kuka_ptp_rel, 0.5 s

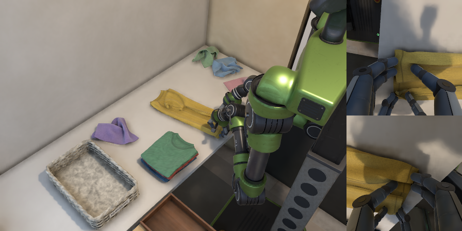R joints -5 -22 132 23 -72 159, 372 -134 843, -1 16 -99, -88 -48 -7, 23, tips 0 -21 145, 12 20 147, -12 20 146. L joints -49 -12 124 -29 -77 -126, 362 -30 843, 8 -17 -98, 99 8 7, 24, tips 0 21 146, 12 -20 146, -12 -20 146. Torso joints 597. Base. Camera -124 953 2050, 43 -55 -72, -78 -62 1

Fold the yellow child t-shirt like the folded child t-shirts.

R: PTP_REL {A1 -0.01, A2 0.01, A3 -0.37, A4 0.04, A5 0.29, A6 -0.12}
R: GRIP(24.1)
R: SET_index({index_x 0.0, index_y 2.0, index_z 0.3})
L: PTP_REL {A1 0.11, A2 0.03, A3 -0.32, A4 0.06, A5 0.27, A6 0.04}
L: GRIP(26.0)
L: SET_thumb({thumb_x 0.0, thumb_y 1.1, thumb_z 0.0})
L: SET_index({index_x 0.0, index_y -1.8, index_z 1.7})
